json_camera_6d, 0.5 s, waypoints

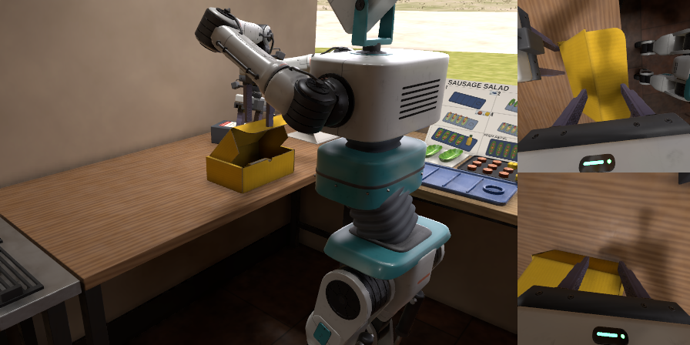R -46 -109 1596, -15 97 19, 67 -4 74, 70. L 0 -166 1400, 0 93 36, 73 25 -64, 81. Base. Camera 550, 0 -93 -36
{"right": {"position": [-0.046, -0.109, 1.596], "rotation": [-0.727, -0.240, 0.643, 0.669, -0.038, 0.742], "gripper": 0.070}, "left": {"position": [0.000, -0.166, 1.400], "rotation": [0.684, -0.257, 0.682, 0.729, 0.247, -0.638], "gripper": 0.081}, "base": [0.000, 0.000, 0.000]}

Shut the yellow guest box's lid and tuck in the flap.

{"right": {"position": [-0.047, -0.079, 1.597], "rotation": [-0.725, -0.247, 0.643, 0.670, -0.036, 0.741], "gripper": 0.100}, "left": {"position": [-0.015, -0.127, 1.429], "rotation": [0.685, -0.255, 0.682, 0.728, 0.249, -0.639], "gripper": 0.080}, "base": [0.000, 0.000, 0.000]}
